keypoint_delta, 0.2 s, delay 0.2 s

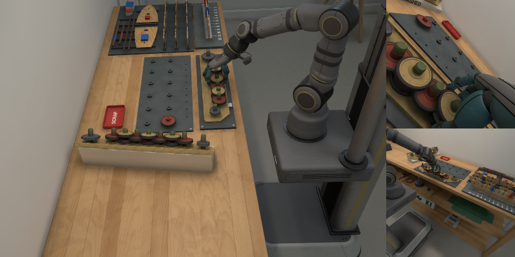R 57 821 1135, 0 100 0, -100 0 -3, 41, tips 12 11 105, 27 64 105, 0 64 105. Base. Camera 1673, -2 68 73, 100 4 0

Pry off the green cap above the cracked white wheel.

R500494499477500500520500501t506554471i491470489m504474488 B500500500
